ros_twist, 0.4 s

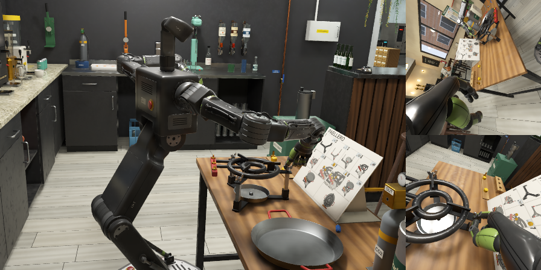R 377 -407 159, -30 3 -95, 63 76 -18, 0, tips 33 78 94, 29 110 122, 5 40 64, -10 38 58, -22 38 54. L 404 428 311, 42 -3 -91, -14 99 -10, 26, tips 16 -26 125, 24 -67 125, 6 -67 125, -10 -40 66, -21 -39 60. Base. Camera -682 -1525 734, 48 83 -28, 87 -49 5

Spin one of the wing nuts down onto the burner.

right_twist: {linear: {x: 0.023, y: 0.046, z: -0.001}, angular: {x: 0.00, y: 0.00, z: 0.00}}
right_gripper: {position: 0.000}
right_thumb: {thumb_x: 0.000, thumb_y: 0.000, thumb_z: 0.000}
right_index: {index_x: 0.000, index_y: 0.000, index_z: 0.000}
right_middle: {middle_x: 0.000, middle_y: 0.000, middle_z: 0.000}
right_ring: {ring_x: 0.000, ring_y: 0.000, ring_z: 0.000}
right_little: {little_x: 0.000, little_y: 0.000, little_z: 0.000}
left_twist: {linear: {x: -0.001, y: 0.001, z: 0.000}, angular: {x: 0.00, y: 0.00, z: 0.00}}
left_gripper: {position: 0.026}
left_thumb: {thumb_x: 0.000, thumb_y: 0.000, thumb_z: 0.000}
left_index: {index_x: 0.000, index_y: 0.000, index_z: 0.000}
left_middle: {middle_x: 0.000, middle_y: 0.000, middle_z: 0.000}
left_ring: {ring_x: 0.000, ring_y: 0.000, ring_z: 0.000}
left_little: {little_x: 0.000, little_y: 0.000, little_z: 0.000}
cmd_vel: {linear: {x: 0.000, y: 0.000}, angular: {z: 0.000}}
